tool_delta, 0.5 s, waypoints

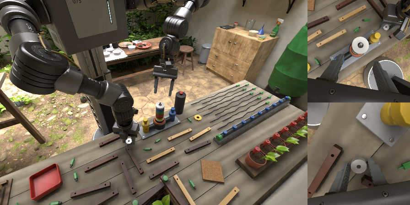R -123 611 396, 0 100 0, 98 0 -20, 39. L 44 419 543, -12 91 -41, -96 0 29, 62. Camera 627, 0 67 74, 100 0 0

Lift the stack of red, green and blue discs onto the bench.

R500500486500500500516 L500500515
